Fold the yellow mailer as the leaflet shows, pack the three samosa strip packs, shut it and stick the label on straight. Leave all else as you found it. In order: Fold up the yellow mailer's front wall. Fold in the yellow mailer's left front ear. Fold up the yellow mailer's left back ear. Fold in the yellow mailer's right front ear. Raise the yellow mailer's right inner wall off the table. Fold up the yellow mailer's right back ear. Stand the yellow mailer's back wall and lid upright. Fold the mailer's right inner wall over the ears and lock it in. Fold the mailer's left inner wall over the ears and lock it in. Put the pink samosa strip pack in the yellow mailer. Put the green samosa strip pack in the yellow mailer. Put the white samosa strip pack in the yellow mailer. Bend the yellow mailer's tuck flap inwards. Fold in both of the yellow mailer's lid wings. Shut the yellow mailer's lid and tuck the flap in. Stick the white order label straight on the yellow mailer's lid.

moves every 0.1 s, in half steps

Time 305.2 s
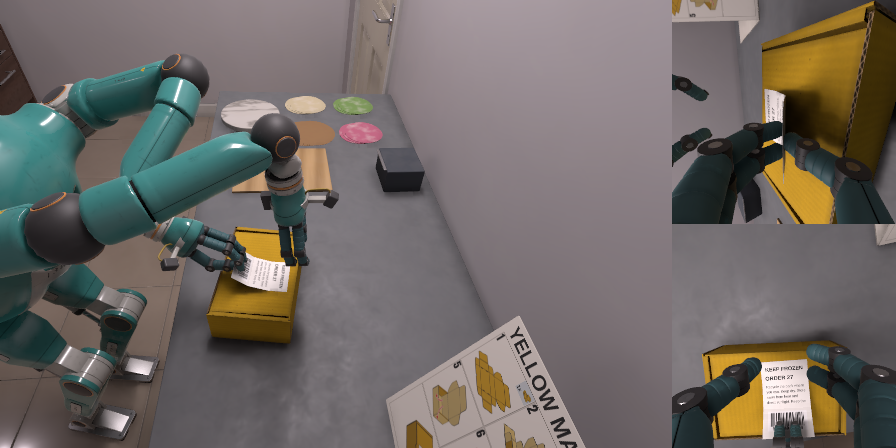C544 R495639380516599499496500400042t500470645i512529646m488529646e422597344 L465653381584554495446584503000t500507645i512492646m488494646e431593451

R466532497501500510500 Lt500502500i500498500m500498500
R460538499501500513500 Lt500503500i500497500m500497500
R464534500501500513500 Lt500504500i500495500m500495500
R474526499501500510500 Lt500507500i500494500m500494500
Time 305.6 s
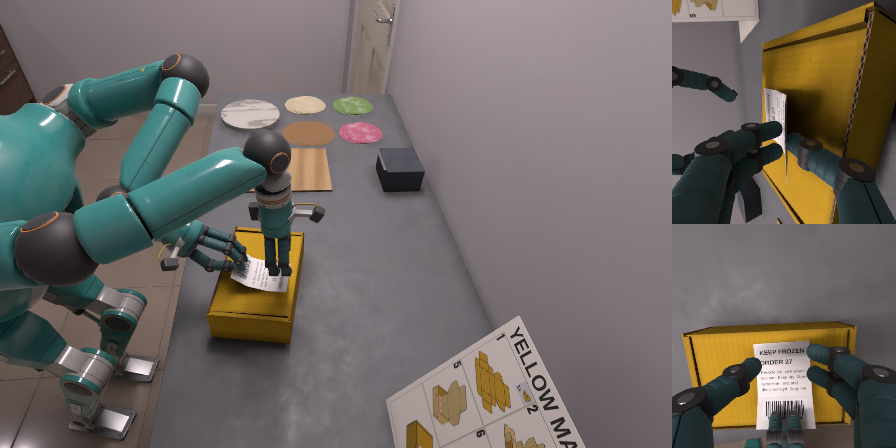C544 R487647379508600499496500400042t500470645i512529646m488529646e422599337 L465653381584554495446584503003t500510645i512490646m488491646e431593451

R486514500 Lt500508501m500494501
R496504499501500503500 Lt500507501i500497501
Lt500505501
Lt500503500
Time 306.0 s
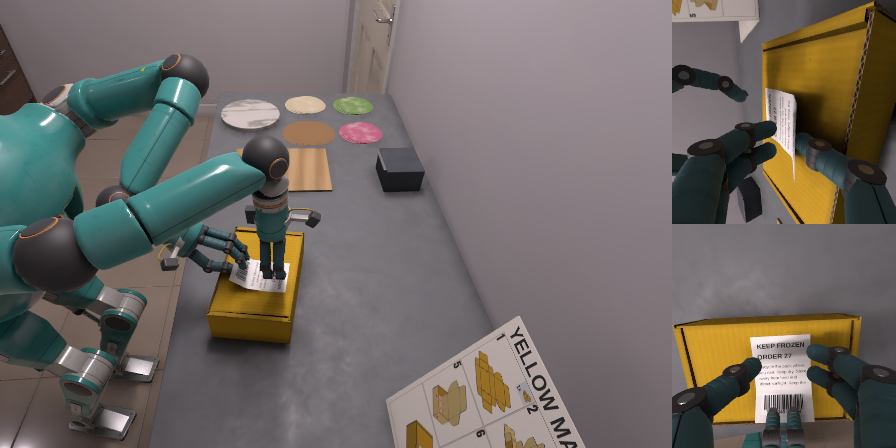C544 R485648379505600500496500400042t500470645i512529646m488529646e422599336 L465653381584554495446584503016t500518646i512485647m488486647e431593451

Lm500499500
hold
Lt500499500
hold
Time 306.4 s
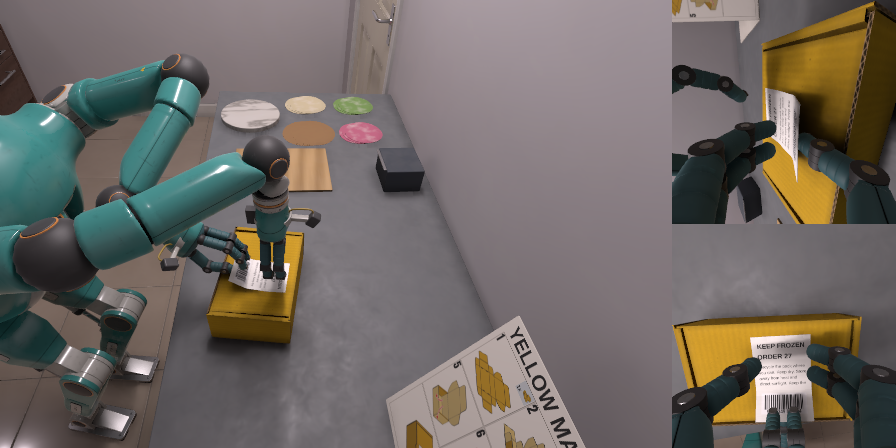C544 R485648379505600500496500400042t500470645i512529646m488529646e422599336 L465653381584554495446584503018t500520645i512485647m488485647e431593451

Lt500498500
Lt500498500
hold
hold
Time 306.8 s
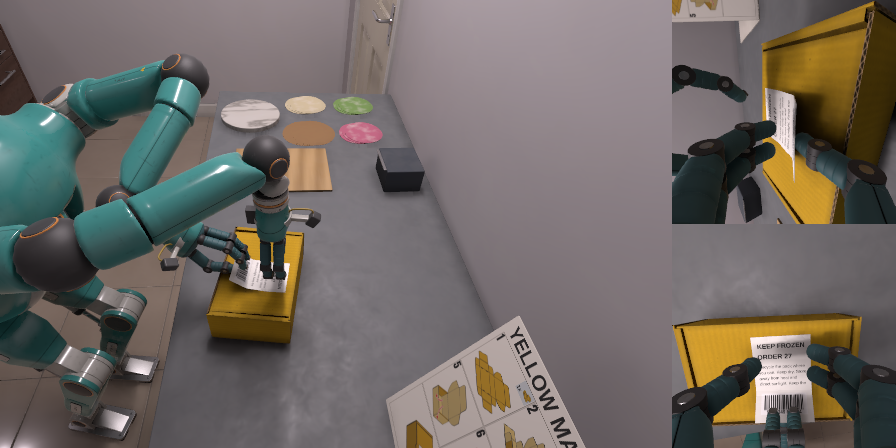C544 R485648379505600500496500400042t500470645i512529646m488529646e422599336 L465653381584554495446584503016t500517645i512485647m488485647e431593451

R500514500 L497502498502502501500t500499500
R500528500 L494502494
R501538498 L497500493500502500500
R499540497
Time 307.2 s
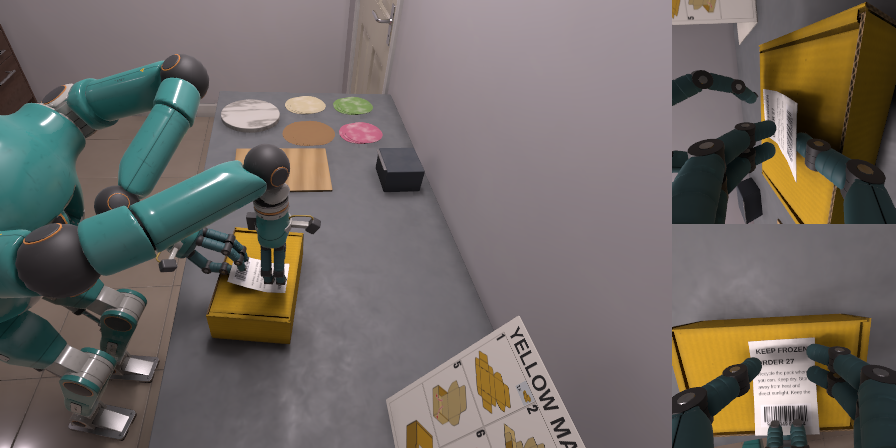C544 R485653379505600500496500400042t500470645i512529646m488529646e423602335 L464654380584554495446584504015t500517645i512485647m488485647e431593450

R499538497
R501530498
hold
R501514498
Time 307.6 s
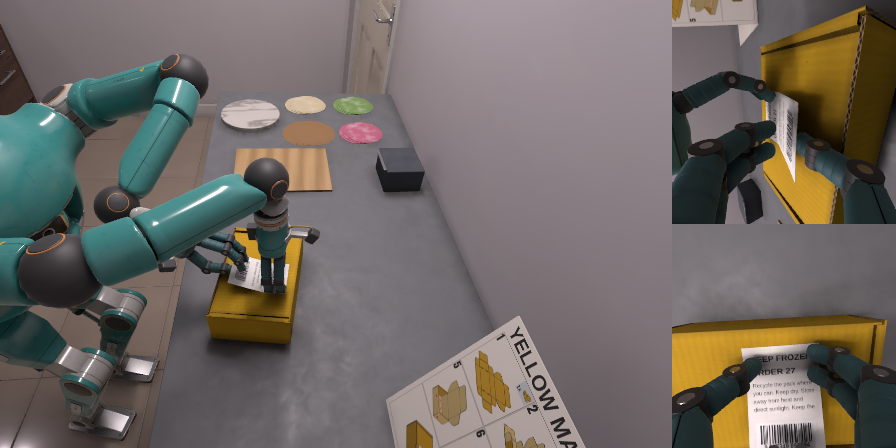C544 R484658379505600500496500400042t500471645i512529646m488529646e423604333 L464653380584554494446584504015t500517646i512485647m488485647e431593450

hold
hold
R500514500t500499501
R499514502m500500501e499496502 L502500501
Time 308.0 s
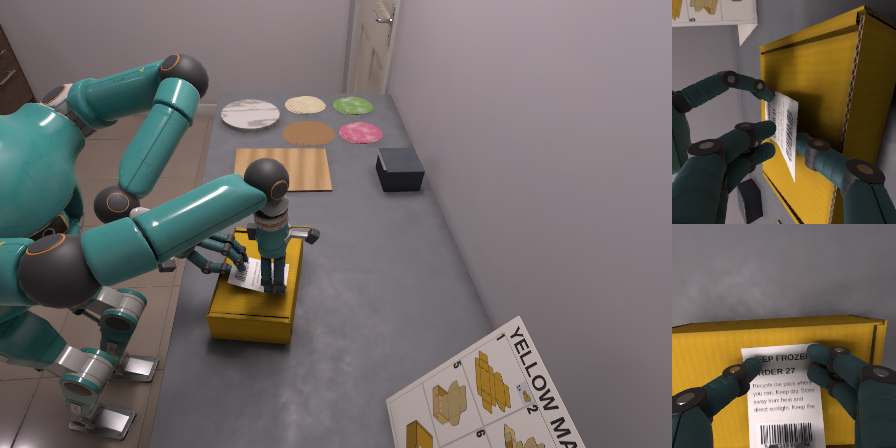C544 R485658379505600500496500400042t500471645i512529646m488529646e423604333 L464653380584554494446584504015t500517646i512485647m488485647e431593450

R489516502499498502500e497496493 Lt500499500
R477516502t500498501m500499501 L504500501
R471516500 L504500501500498500500
R468516501
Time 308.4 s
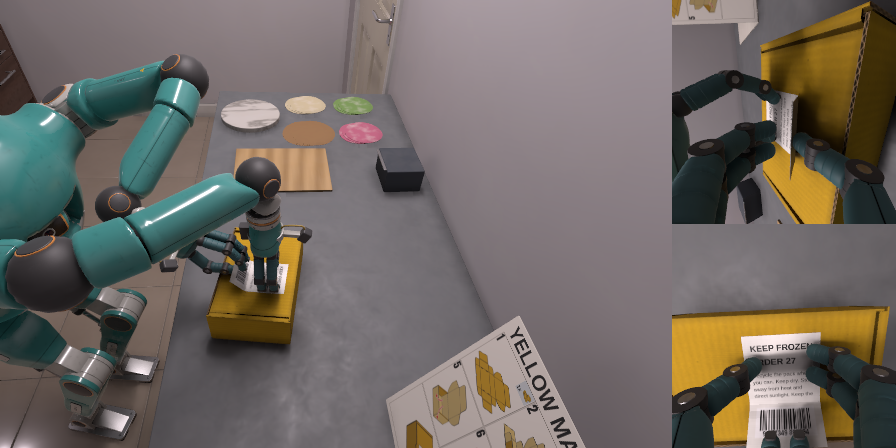C544 R481658379505600500497500400041t500471645i512529646m488528646e422602330 L465653380584554495446584504015t500516646i512485647m488485647e431593450

R476516501t500498501m500501502 L503500499
R486516500 L500500500t500499499
Rm500502502 L493500500
L486500500
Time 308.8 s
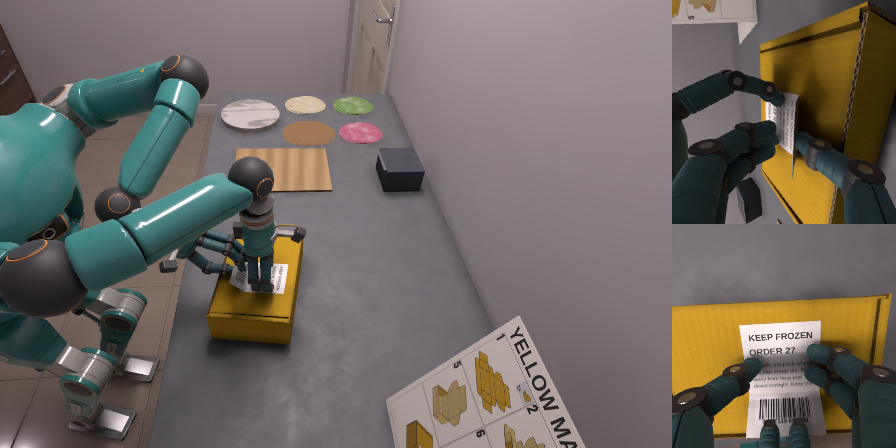C544 R478658379505600500497500400041t500470646i512529646m488527647e421602328 L464654380584554495446584504017t500519646i512485647m488485647e431593450

Rm500503501 L477498502t500497499
Rm500504501 L470496502t500496498
R501516498498500499500t500498500 L469494499
L472494498t500494497
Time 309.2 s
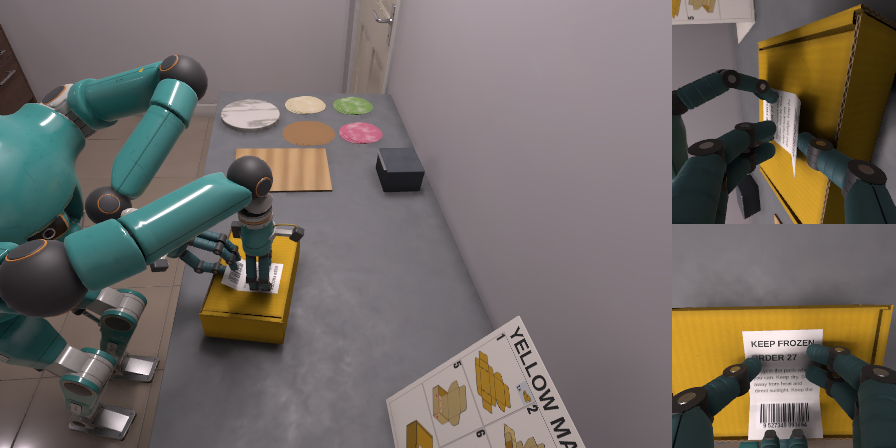C544 R477658380504600500497500400041t500470645i512529646m488528646e421602328 L460654380584554495446584503018t500520647i512485647m488485647e431593449

Rm500504501 L479494498t500493497
Rt500498501m500504502
Lt500493497
Rm500505502
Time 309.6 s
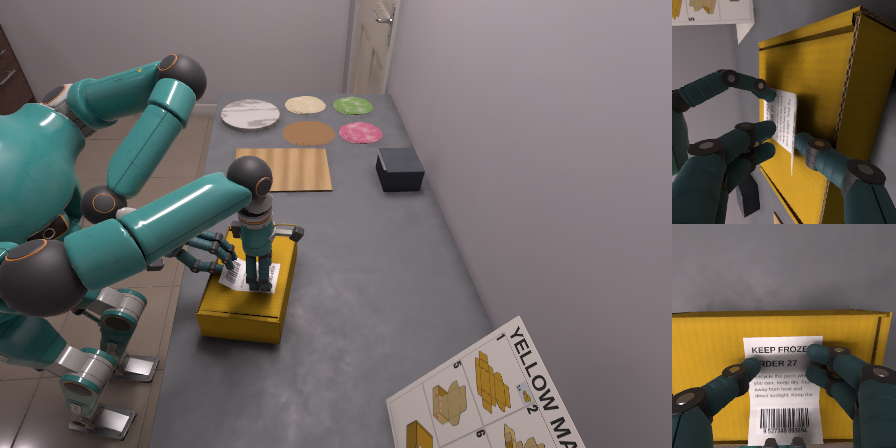C544 R477658380505600500497500400042t500470645i512529646m488528646e421601328 L459654381584554495446584504016t500518646i512485647m488485647e431593449

Rt500493501i500505501m500510502 Lt500493497
R499512497498502499500t500483500i500513500m500520501 L496498499t500494497
R497506498498504499500t500471499i500521500m500533499 L498498499
R494502498500504500500t500470498i500519500m500535498 L500498500t500495497
